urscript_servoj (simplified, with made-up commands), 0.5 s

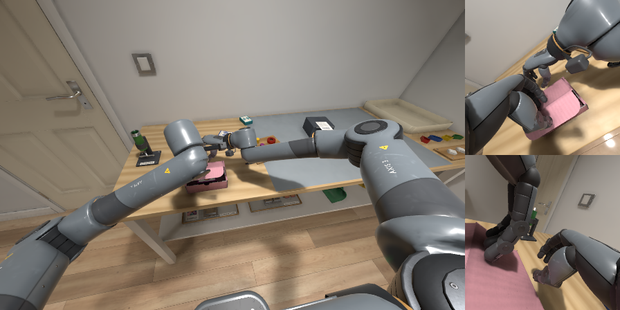R joints 78 51 -100 89 30 9 75, 645 27 69, 5 49 -87, 64 65 41, 26, tips 17 25 124, 25 68 125, 6 67 125, -14 68 121. L joints 47 35 -48 122 33 -102 71, 524 23 119, -9 -3 -100, -100 0 9, 30, tips 16 -23 124, 26 -70 125, 6 -70 124, -15 -71 121. Torso joints 576. Base. Head -10 43. Camera 132 -14 536, 72 -13 -68, -17 -98 0
right: servoj([1.3645, 0.8884, -1.7519, 1.5475, 0.5201, 0.1542, 1.3088])
right: rq_move(187)
right: set_thumb([0.017, 0.025, 0.124])
right: set_index([0.025, 0.068, 0.125])
right: set_middle([0.006, 0.067, 0.125])
right: set_ring([-0.014, 0.068, 0.121])
left: servoj([0.8219, 0.6085, -0.8415, 2.1277, 0.5750, -1.7810, 1.2469])
left: rq_move(175)
left: set_thumb([0.016, -0.023, 0.124])
left: set_index([0.026, -0.070, 0.125])
left: set_middle([0.006, -0.070, 0.124])
left: set_ring([-0.015, -0.071, 0.121])
set_torso([0.576])
set_base([0.000, 0.000, 0.0000])
set_head([-0.1758, 0.7507])

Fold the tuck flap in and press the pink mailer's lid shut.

right: servoj([1.3172, 0.8736, -1.7171, 1.5403, 0.5103, 0.1364, 1.2813])
right: rq_move(189)
right: set_index([0.025, 0.067, 0.125])
right: set_ring([-0.014, 0.067, 0.121])
left: servoj([0.7650, 0.6601, -0.9355, 2.1910, 0.3582, -1.6797, 1.2937])
left: set_middle([0.006, -0.071, 0.125])
set_base([0.000, 0.000, 0.0002])
set_head([-0.1753, 0.7488])
